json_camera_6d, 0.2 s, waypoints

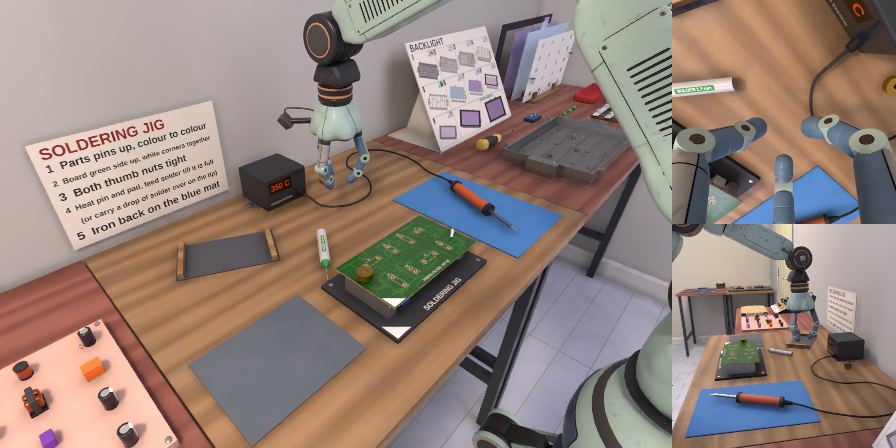R 1 -93 769, 2 80 60, 49 -53 70, 36, tips 0 -26 146, 23 13 146, -22 13 146. Base. Camera 1269, -2 -83 -56
{"arm": {"position": [0.001, -0.093, 0.769], "rotation": [-0.874, -0.279, 0.398, 0.486, -0.529, 0.696], "gripper": 0.036, "thumb": [0.000, -0.026, 0.146], "index": [0.023, 0.013, 0.146], "middle": [-0.022, 0.013, 0.146]}, "base": [0.000, 0.000, 0.000]}

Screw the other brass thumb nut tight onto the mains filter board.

{"arm": {"position": [-0.010, -0.129, 0.824], "rotation": [-0.980, -0.126, 0.152, 0.197, -0.593, 0.780], "gripper": 0.036, "thumb": [0.000, -0.027, 0.146], "index": [0.023, 0.013, 0.146], "middle": [-0.023, 0.013, 0.146]}, "base": [0.000, 0.000, 0.000]}
